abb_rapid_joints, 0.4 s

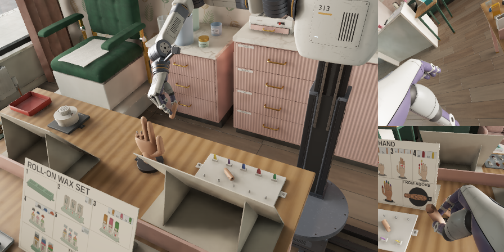R joints 65 93 -87 99 127 -28 -2, 491 -445 221, 8 57 -82, 99 -14 -1, 4, tips 15 35 124, 16 62 125, 7 45 62, -10 43 56, -22 41 51. L joints 119 63 -93 132 -103 96 -95, 450 250 431, 0 0 -100, -94 -34 0, 96, tips 15 12 123, 21 -106 124, 4 -106 125, -13 -107 122, -28 -104 102. Torso joints 852. Base. Camera 1269 137 913, -65 -43 -62, -50 86 -8
T_ROB_R: MoveAbsJ [65.1,92.8,-86.8,98.8,127.0,-27.5,-2.1], vmax, fine, tool0;
T_ROB_R: g_MoveTo 3.8;
T_ROB_R: Set_thumb [15.2,34.7,123.8];
T_ROB_R: Set_index [16.1,61.6,125.1];
T_ROB_R: Set_middle [6.6,45.5,62.4];
T_ROB_R: Set_ring [-10.2,43.4,55.7];
T_ROB_R: Set_little [-21.8,41.5,51.0];
T_ROB_L: MoveAbsJ [118.7,62.9,-93.3,131.7,-102.6,96.4,-94.7], vmax, fine, tool0;
T_ROB_L: g_MoveTo 96.0;
T_ROB_L: Set_thumb [15.0,12.0,123.1];
T_ROB_L: Set_index [21.1,-105.6,124.2];
T_ROB_L: Set_middle [4.0,-106.2,125.3];
T_ROB_L: Set_ring [-12.6,-106.9,121.5];
T_ROB_L: Set_little [-28.2,-104.4,102.2];
Set_torso [851.7];
Set_base [0.0,0.0,0.0];

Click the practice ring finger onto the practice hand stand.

T_ROB_R: MoveAbsJ [63.4,81.3,-86.7,67.2,163.3,-47.3,-30.4], vmax, fine, tool0;
T_ROB_R: g_MoveTo 0.0;
T_ROB_R: Set_thumb [17.1,51.9,117.4];
T_ROB_R: Set_index [18.5,44.5,119.1];
T_ROB_R: Set_middle [6.6,45.5,62.3];
T_ROB_R: Set_ring [-10.5,42.8,55.8];
T_ROB_R: Set_little [-21.2,40.7,51.8];
T_ROB_L: MoveAbsJ [118.6,63.0,-93.3,131.6,-102.7,96.4,-94.8], vmax, fine, tool0;
Set_base [0.0,-0.1,0.0];
